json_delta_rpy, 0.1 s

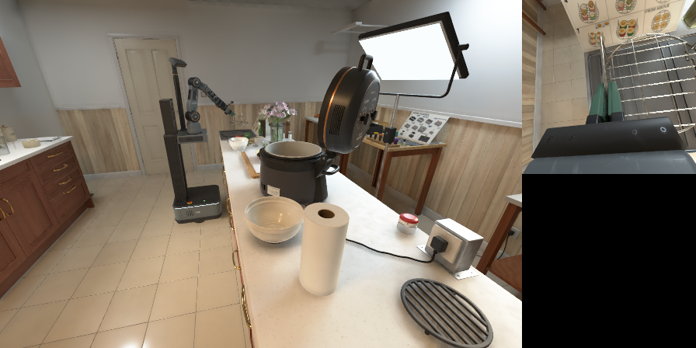R 489 157 196, 76 -3 -65, -3 -100 0, 4. Base. Camera 204 -2320 545, 21 89 -40, 97 -24 -1

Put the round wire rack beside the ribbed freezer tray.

{"arm": {"position": {"x": 1.4, "y": 3.8, "z": -17.2}, "grip": 0.00}}
